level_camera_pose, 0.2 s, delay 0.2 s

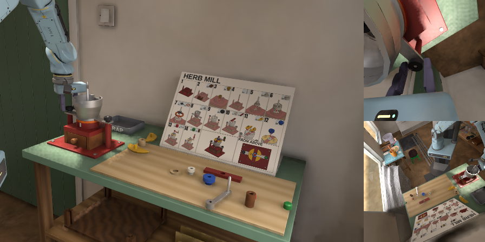R -402 306 1033, 0 100 0, -75 0 -66, 33. Base. Camera 429, 2 30 95, 100 -7 0
R399577508500600500425500434033 B500500500

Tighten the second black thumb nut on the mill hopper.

R401577507501600500456500410033
